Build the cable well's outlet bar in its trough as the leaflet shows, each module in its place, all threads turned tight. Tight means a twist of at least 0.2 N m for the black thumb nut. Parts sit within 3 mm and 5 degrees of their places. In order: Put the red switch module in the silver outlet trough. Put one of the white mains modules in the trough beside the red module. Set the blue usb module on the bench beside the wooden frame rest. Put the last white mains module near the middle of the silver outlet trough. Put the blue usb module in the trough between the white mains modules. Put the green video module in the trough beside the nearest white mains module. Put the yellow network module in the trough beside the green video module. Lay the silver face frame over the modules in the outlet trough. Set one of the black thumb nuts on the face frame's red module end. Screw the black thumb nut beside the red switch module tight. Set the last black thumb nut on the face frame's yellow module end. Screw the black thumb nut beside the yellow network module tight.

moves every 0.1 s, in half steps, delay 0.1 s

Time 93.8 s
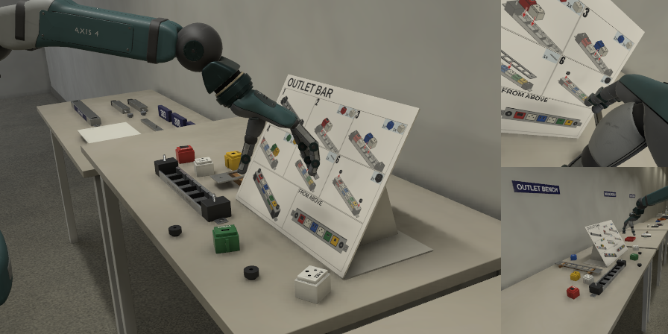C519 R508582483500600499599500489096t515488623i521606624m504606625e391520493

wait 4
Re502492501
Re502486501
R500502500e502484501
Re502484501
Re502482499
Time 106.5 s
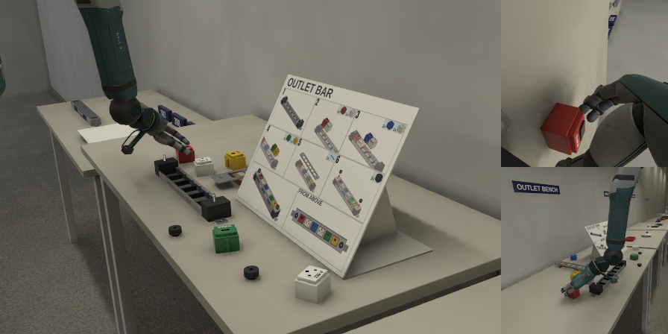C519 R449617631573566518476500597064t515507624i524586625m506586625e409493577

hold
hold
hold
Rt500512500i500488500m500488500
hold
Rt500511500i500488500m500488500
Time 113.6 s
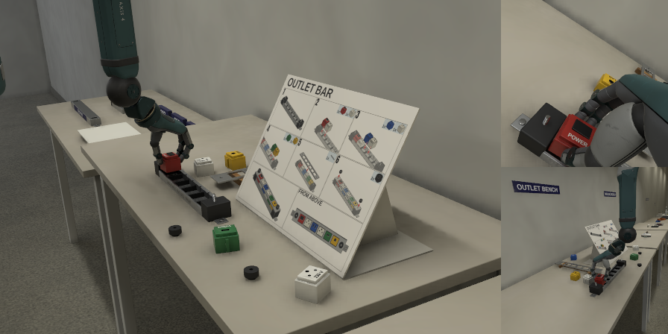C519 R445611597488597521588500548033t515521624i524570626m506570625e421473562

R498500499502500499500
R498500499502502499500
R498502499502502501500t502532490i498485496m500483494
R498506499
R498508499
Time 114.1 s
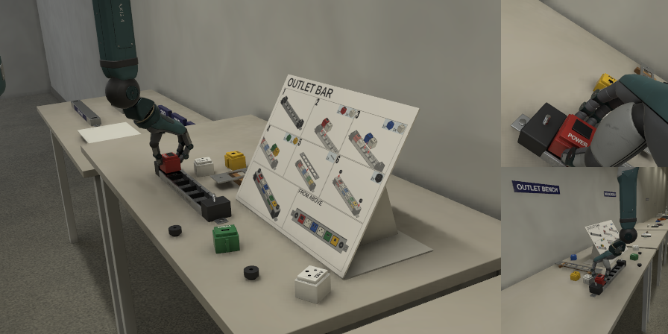C519 R444612597489597522588500547034t515521624i524569625m506570625e421474563

R500508500
R499510502
R499512502
R500500500
Rt503533489i498484496m500482493
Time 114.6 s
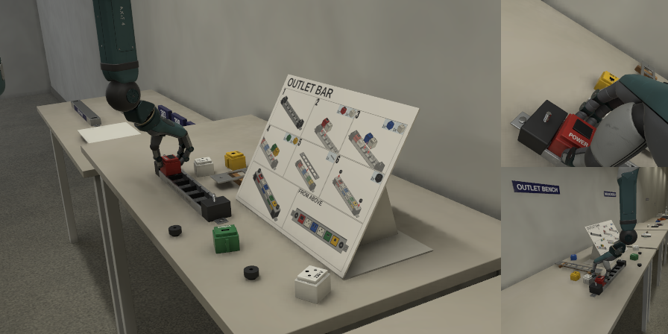C519 R445613597488597522588500547034t515521624i524570625m506570626e421475563

R498496499t502533489
hold
hold
hold
hold
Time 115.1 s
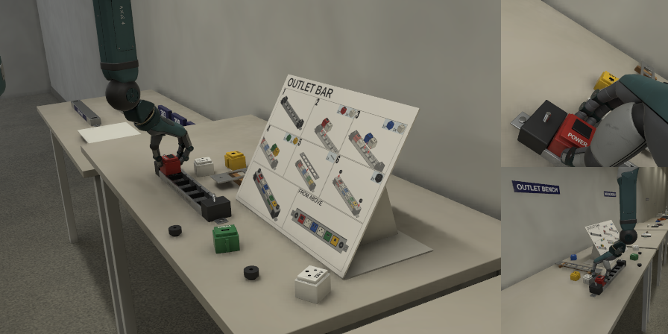C519 R444612597489597522588500547034t515521624i524570626m507570626e421475563

R500502500
R501502498
R501502496
hold
R498502499
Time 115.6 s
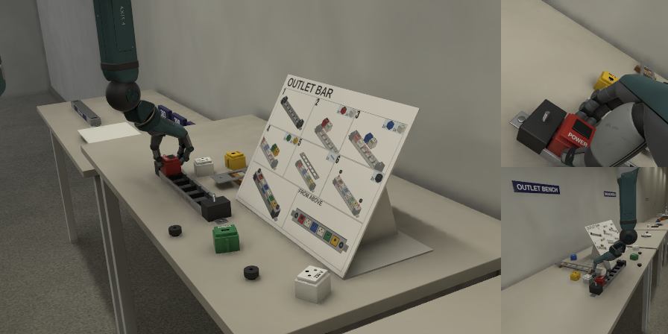C519 R445613596489597522588500547034t515521624i524570626m507570626e422475563

R497502503
R496502505
R494502507500498500500
R494500507
R494500507
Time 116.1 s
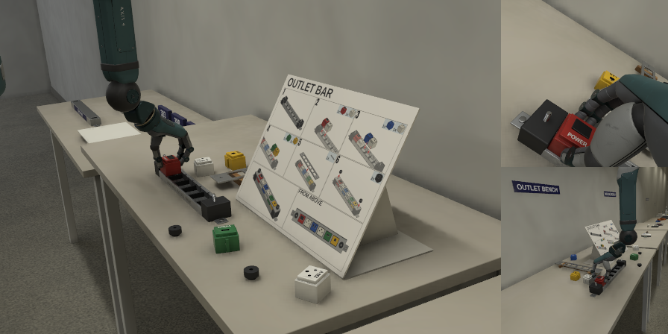C519 R445613597489597522588500547034t516521624i524570626m506570625e421475563

R496502505
R498502501
R498504501
R498506501
R498508501
R498510501
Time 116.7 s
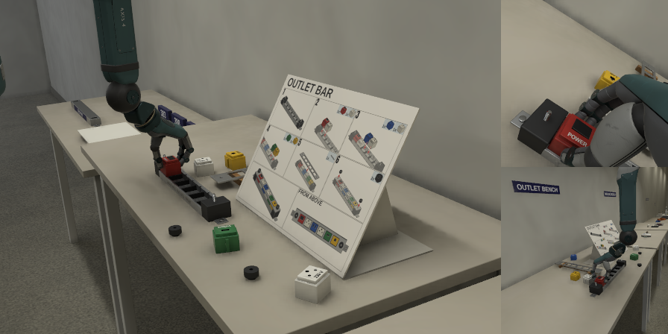C519 R445614597489597522588499547034t516521624i524570626m507570625e422476563

R498512501
R498512501
R498512501
hold
hold
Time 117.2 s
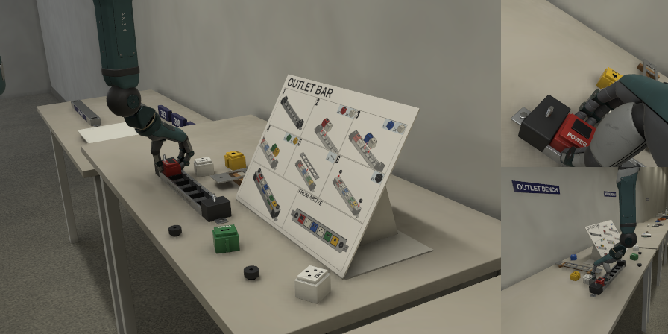C519 R445616597489597522588499547034t516521624i524569626m507569625e422478564

R498508501499500502500t500524494i499489497m499488496
Rt500507499i500497499m500496499
Rt500499500i500501500m500501500
Rt500497499i499504500m500504500
R496504501t500496499i499506500m500506501
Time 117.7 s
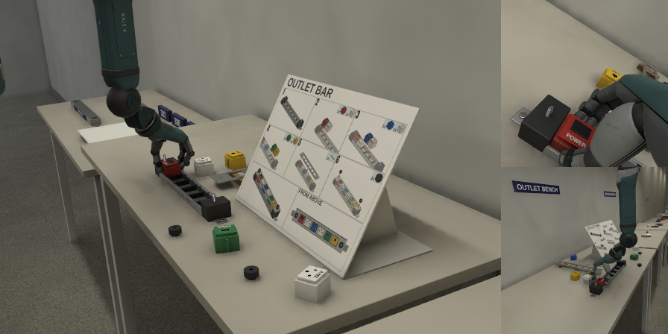C519 R445616597489597523588499547038t516517625i524571626m507569624e422479564

R498500501t499492500i499513500m500515502
R498484499t499493500m500516502
R501466498t499497500i500506500m499516501
R504444493500502500500i501500500m499504500
R506432485500504500500t500502500i500498500m500497500
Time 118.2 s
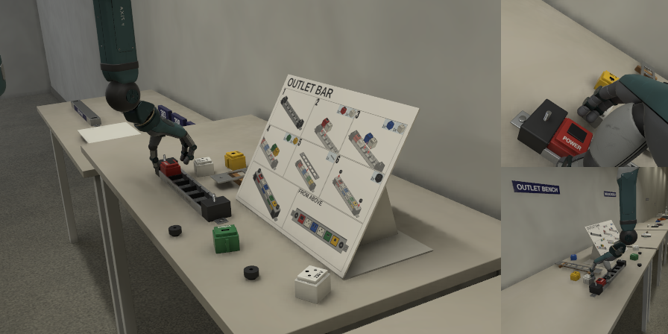C519 R445610596489597522589499547059t515511624i524583626m506587625e421472562

R508438486500504500500i500499500m500495500
R508454488500504500500
R504476493m500498500
hold
hold
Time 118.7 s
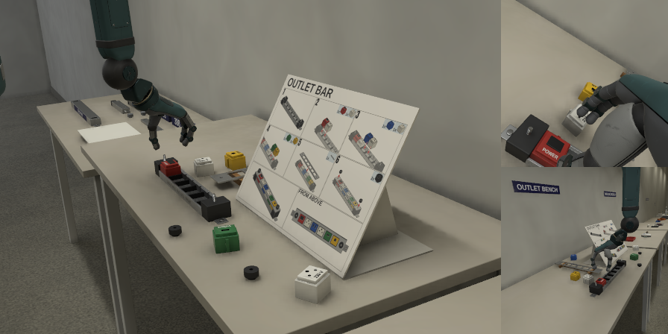C519 R446600593490597523590499544054t515512624i524581626m506581625e419463558

hold
R510500480500504500500t500495500i500505500m500505500
R521500456500510500500
R534500424500518500500
R544500402498524499500
R551502386498528499500
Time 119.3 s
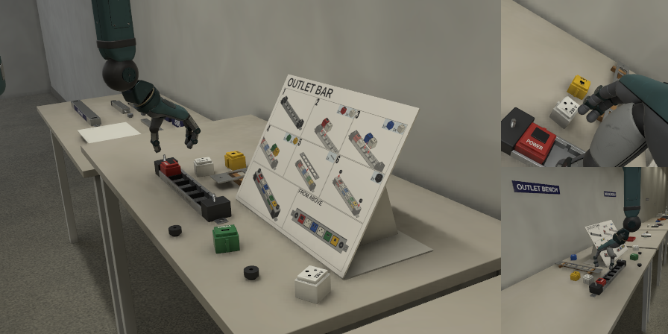C519 R451600583492597523593499536063t515508624i524586626m506586625e425462550

R557502379498532499500
R559502373498534499500
R559502371498534499500
R557502371496532501500
R557502371496532501500
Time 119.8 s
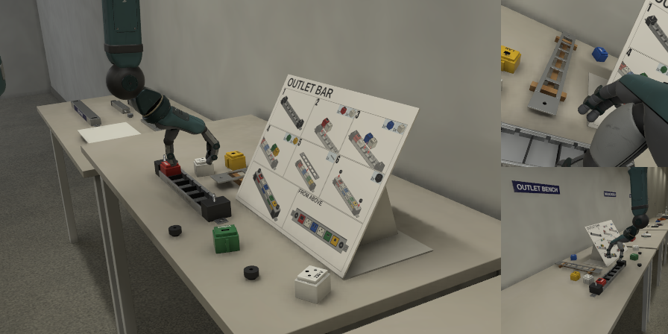C519 R465600552498597524600500508063t515508624i524586626m506586625e436462531

R559502371498532499500
R557502371498532499500
R557502371498530499500
R557500371498530499500
R559500371498528499500
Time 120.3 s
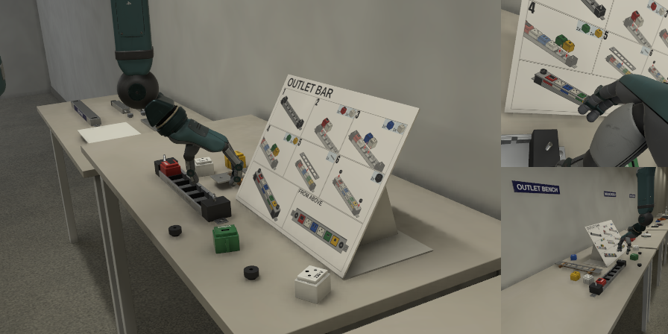C519 R481601517505598521597500477063t515508624i524586626m506586625e441463509

R557502371496526501500
R557502371496524501500
R557502371498524501500
R557502371498524499500
R555502370498522499500
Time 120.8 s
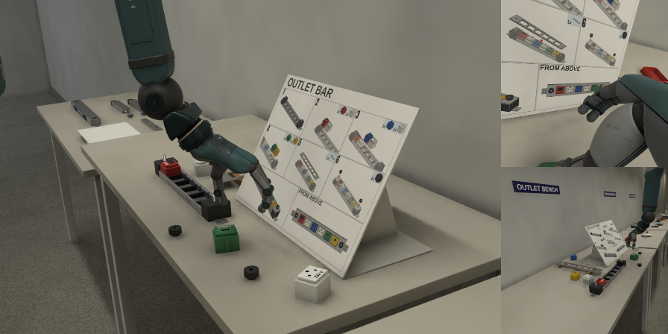C519 R495601488508598518591501458063t515508624i524586626m506586625e441466490

R555504372498520499500
R554504374498518501500
R550510381498516501500
R547514393498514499500
R533520420498510499500
